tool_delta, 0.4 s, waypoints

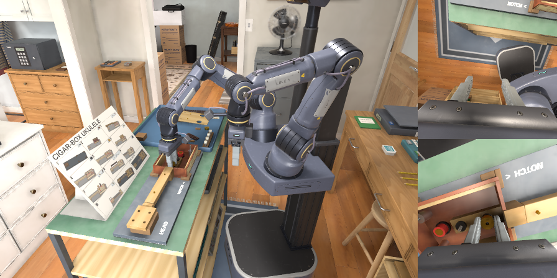R -171 693 965, 0 100 0, -42 0 -91, 25. L 80 490 719, 0 100 0, 16 0 99, 58. Base. Camera 1606, -1 51 86, 100 2 0

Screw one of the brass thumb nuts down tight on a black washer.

R501500501500500611490 L500500500 B500500500
